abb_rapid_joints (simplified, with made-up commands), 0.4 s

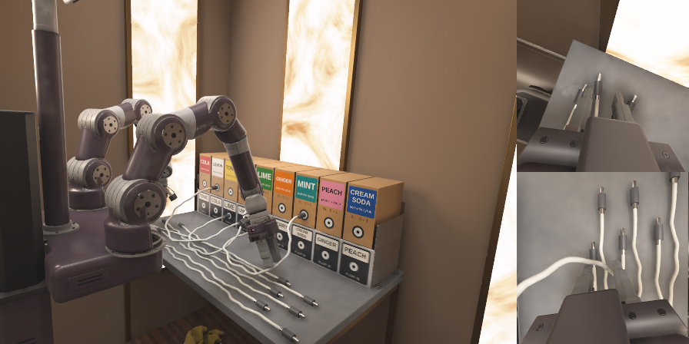R joints -3 24 34 96 -50 33 128, 442 -262 74, 7 -42 -91, -99 -16 0, 34. L joints 24 16 45 93 -51 32 124, 358 420 73, -10 41 -91, 98 22 -1, 34. Torso joints 662. Base. Camera -192 -848 488, 68 72 -16, 73 -68 5
T_ROB_R: MoveAbsJ [-2.9,23.7,34.0,96.5,-49.9,33.1,128.0], v10, fine, tool0;
T_ROB_R: g_MoveTo 34.2;
T_ROB_L: MoveAbsJ [23.7,15.9,44.9,93.3,-51.1,32.0,124.3], v10, fine, tool0;
T_ROB_L: g_MoveTo 34.1;
Set_torso [662.1];
Set_base [0.0,0.0,0.0];

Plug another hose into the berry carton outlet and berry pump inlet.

T_ROB_R: MoveAbsJ [-0.2,31.1,31.6,88.9,-46.5,36.0,127.3], v100, fine, tool0;
T_ROB_R: g_MoveTo 34.1;
T_ROB_L: MoveAbsJ [25.3,16.7,46.4,92.1,-50.8,32.5,128.8], v50, fine, tool0;
